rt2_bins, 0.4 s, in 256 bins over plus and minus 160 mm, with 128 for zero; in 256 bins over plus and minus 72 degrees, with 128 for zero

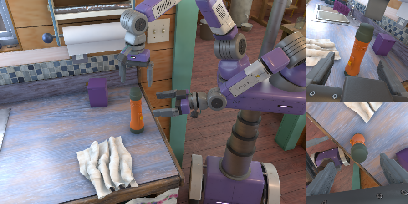R 326 -535 1161, 0 0 -100, -11 -99 0, 94. L 335 -450 1066, 2 -98 -21, -100 -3 7, 94. Camera 1142 -346 1676, -79 -12 -59, -16 99 0

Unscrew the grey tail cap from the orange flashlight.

0 129 124 125 128 128 109 0 125 118 119 122 122 121 0
